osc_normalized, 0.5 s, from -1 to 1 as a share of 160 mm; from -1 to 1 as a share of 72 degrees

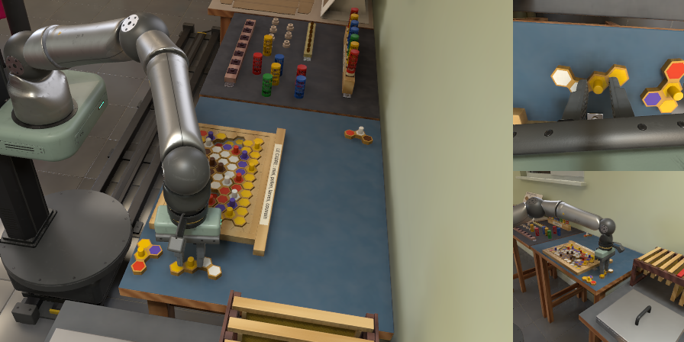R 540 -431 29, 0 0 -100, -99 -13 0, 26. Base. Camera 700 -995 779, -7 74 -67, 99 14 6

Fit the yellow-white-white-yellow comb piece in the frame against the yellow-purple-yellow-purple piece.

[0.003, 0.001, -0.021, 0.000, 0.000, 0.000, 0.53, 0.000, 0.000, 0.000]
